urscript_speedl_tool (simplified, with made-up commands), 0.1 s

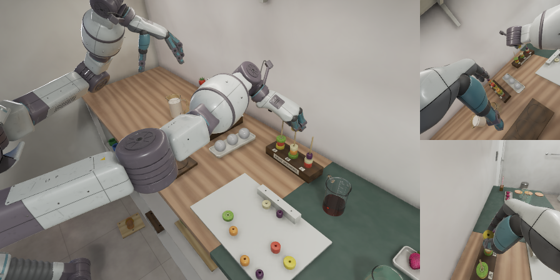R 238 575 805, 41 88 26, 55 -1 -84, 13, tips 23 33 153, 23 78 154, 9 56 79. L -215 357 955, 0 100 0, -95 0 -32, 119, tips 21 14 152, 30 -130 154, 6 -130 154. Base. Camera 756, -7 60 80, 99 11 0

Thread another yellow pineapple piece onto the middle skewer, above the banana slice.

right: speedl(in_tool([0.000, -0.001, 0.005, 0.00, 0.00, 0.00]), a=5)
right: rq_move(255)
right: set_thumb([0.000, 0.000, 0.000])
right: set_index([0.000, 0.000, 0.000])
right: set_middle([0.000, 0.000, 0.000])
left: speedl(in_tool([0.000, 0.000, 0.000, 0.00, 0.00, 0.00]), a=5)
left: rq_move(0)
left: set_thumb([0.000, 0.000, 0.000])
left: set_index([0.000, 0.000, 0.000])
left: set_middle([0.000, 0.000, 0.000])
set_base([0.000, 0.000, 0.00])
